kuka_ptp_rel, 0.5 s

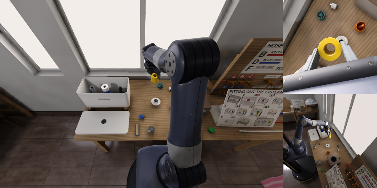R joints -13 35 75 -19 59 -119, 595 61 301, 26 -22 -94, -64 -77 1, 55. Torso joints 532. Base. Camera 17 154 802, 63 0 -77, 0 -100 0

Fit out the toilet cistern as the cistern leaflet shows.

PTP_REL {A1 -2.37, A2 -0.66, A3 -0.32, A4 -0.26, A5 1.65, A6 2.08}
GRIP(44.9)
